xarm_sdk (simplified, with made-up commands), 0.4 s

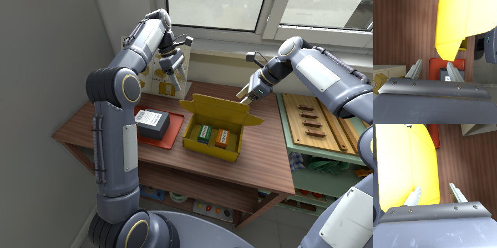R 556 -18 209, -1 47 -88, 100 -2 -2, 72. L 579 228 224, -4 -35 -94, -100 2 3, 64. Base. Head 18 48. Camera 48 25 598, 63 21 -74, 32 -95 0
right.set_servo_cartesian([555.7, -18.1, 209.1, -178.8, -28.3, 88.4])
right.set_gripper_position(558)
left.set_servo_cartesian([579.4, 227.5, 224.3, 178.0, -20.5, -90.3])
left.set_gripper_position(496)
base.move(0.0, 0.0, 0.0)
head.move(18.5, 47.9)

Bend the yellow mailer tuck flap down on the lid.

right.set_servo_cartesian([559.5, -17.9, 203.5, -177.8, -28.3, 87.9])
left.set_servo_cartesian([579.0, 227.6, 224.5, 178.0, -20.5, -90.3])
base.move(-0.1, 0.0, 0.0)
head.move(18.3, 47.9)
